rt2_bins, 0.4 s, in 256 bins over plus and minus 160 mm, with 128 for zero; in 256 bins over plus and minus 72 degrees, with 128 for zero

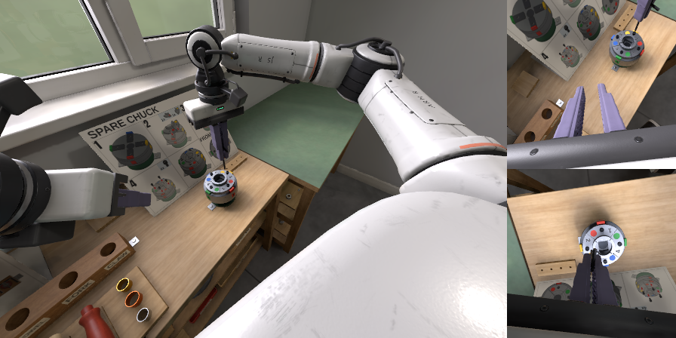R 502 -184 181, 2 1 -100, -5 100 1, 5. L 407 35 242, 47 -27 -84, -50 -87 0, 23. Base. Camera 137 -46 504, 58 -39 -71, -56 -83 0

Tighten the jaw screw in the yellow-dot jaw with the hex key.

0 131 127 129 127 128 157 255 128 128 128 128 128 128 210 128 128 128
